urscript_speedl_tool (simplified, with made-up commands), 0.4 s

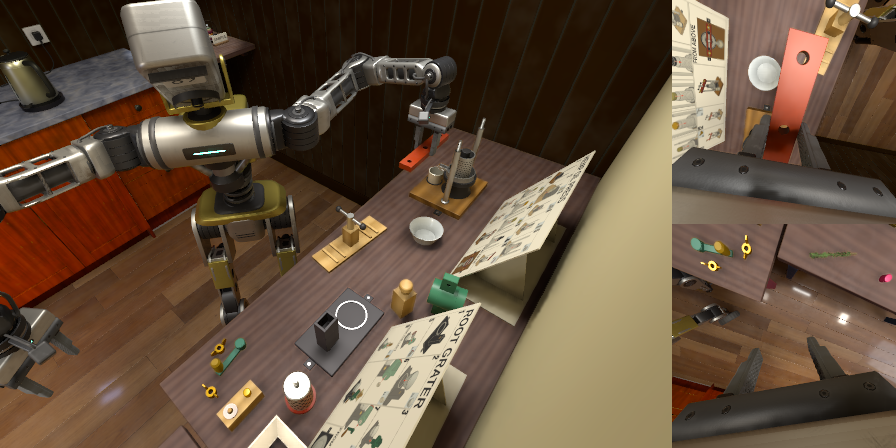R -519 599 234, 0 100 0, -10 0 -99, 63. L 233 546 819, -1 100 0, -76 -1 65, 38. Base. Camera 846, -3 72 70, 100 4 0

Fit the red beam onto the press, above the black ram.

right: speedl(in_tool([0.000, 0.000, 0.000, 0.00, 0.00, 0.00]), a=5)
right: rq_move(109)
left: speedl(in_tool([-0.271, -0.033, -0.032, 0.00, 0.00, 0.00]), a=5)
left: rq_move(191)
set_base([0.000, 0.000, 0.000])
